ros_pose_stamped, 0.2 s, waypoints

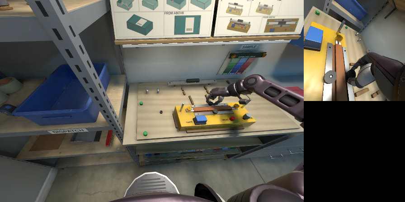R 478 -371 104, 0 0 -100, 64 77 0, 11, tips 10 22 105, 15 54 106, 6 38 58, -9 35 52, -18 34 47. Base. Camera 129 -9 546, 66 -4 -75, -7 -100 0
pose: {position: {x: 0.4784, y: -0.3709, z: 0.1039}, orientation: {x: 0.339, y: 0.941, z: -0.001, w: 0.001}}
gripper: {position: 0.0112}
thumb: {thumb_x: 0.0103, thumb_y: 0.0225, thumb_z: 0.1046}
index: {index_x: 0.0154, index_y: 0.0543, index_z: 0.1056}
middle: {middle_x: 0.0057, middle_y: 0.0381, middle_z: 0.0576}
ring: {ring_x: -0.0086, ring_y: 0.0348, ring_z: 0.0522}
little: {little_x: -0.0179, little_y: 0.0345, little_z: 0.0475}
base: {forward: 0.0000, left: 0.0000, turn_left: 0.000}

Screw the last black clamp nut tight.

pose: {position: {x: 0.4783, y: -0.3710, z: 0.1042}, orientation: {x: 0.340, y: 0.940, z: -0.001, w: 0.002}}
gripper: {position: 0.0000}
thumb: {thumb_x: 0.0163, thumb_y: 0.0278, thumb_z: 0.1025}
index: {index_x: 0.0136, index_y: 0.0493, index_z: 0.1036}
middle: {middle_x: 0.0057, middle_y: 0.0381, middle_z: 0.0577}
ring: {ring_x: -0.0087, ring_y: 0.0348, ring_z: 0.0517}
little: {little_x: -0.0175, little_y: 0.0345, little_z: 0.0477}
